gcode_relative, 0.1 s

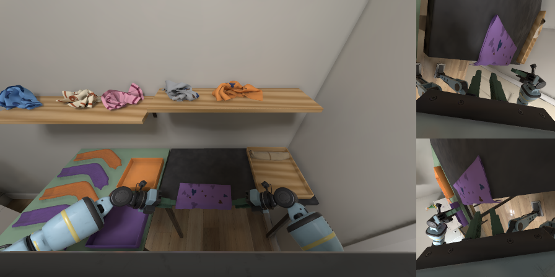R 374 -126 45, 14 77 -62, -13 -60 -79, 20. L 375 166 45, 14 -77 -63, 10 -62 78, 20. Base. Head 0 42. Camera 110 0 680, 74 0 -67, 0 -100 0

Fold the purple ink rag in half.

T1 G91 G1 X2.0 Y-2.0 Z2.0 A0.5 B1.5 C-1.0 S44.9
T2 G91 G1 X-2.6 Y-3.0 Z0.0 A-0.5 B0.0 C0.5 S59.9
